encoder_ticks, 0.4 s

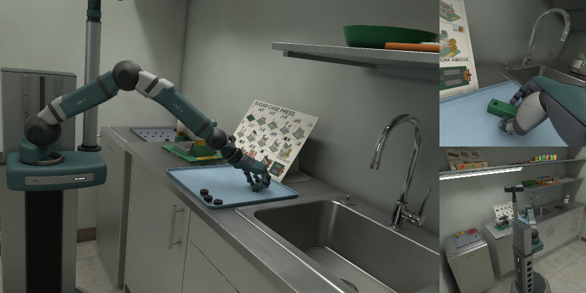R joints -62 46 80 1 39, 380 684 933, -17 49 -85, 84 52 13, 24, tips 15 20 124, 15 74 126, 7 44 73. Torso joints 571. Base. Camera 1363 -91 1371, -83 50 -25, 48 87 12
1338,2567,2961,2061,2493,24,15,20,124,15,74,126,7,44,73,571,0,0,2048

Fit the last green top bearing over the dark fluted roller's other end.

1327,2511,2989,2104,2435,24,16,20,124,15,74,125,7,44,74,571,0,0,2048
